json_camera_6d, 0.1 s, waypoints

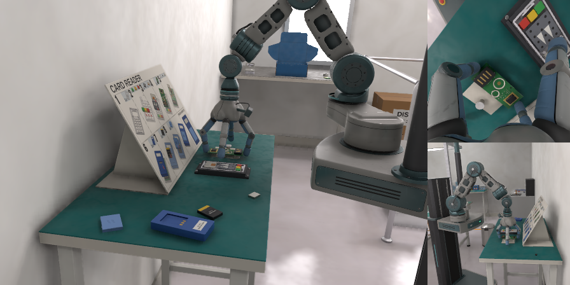R 40 22 1219, -5 97 22, -99 -8 15, 109, tips 0 -63 158, 120 0 142, 0 64 158, -120 0 142. Base. Camera 429, 3 -95 -32
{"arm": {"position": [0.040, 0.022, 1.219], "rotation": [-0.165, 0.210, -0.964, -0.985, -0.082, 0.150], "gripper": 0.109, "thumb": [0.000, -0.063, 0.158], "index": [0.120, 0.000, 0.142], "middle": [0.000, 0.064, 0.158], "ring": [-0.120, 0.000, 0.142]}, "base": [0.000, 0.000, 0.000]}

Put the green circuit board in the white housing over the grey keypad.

{"arm": {"position": [0.040, 0.012, 1.214], "rotation": [-0.165, 0.210, -0.964, -0.985, -0.083, 0.150], "gripper": 0.094, "thumb": [0.000, -0.062, 0.158], "index": [0.118, 0.000, 0.144], "middle": [0.000, 0.061, 0.158], "ring": [-0.118, 0.000, 0.144]}, "base": [0.000, 0.000, 0.000]}
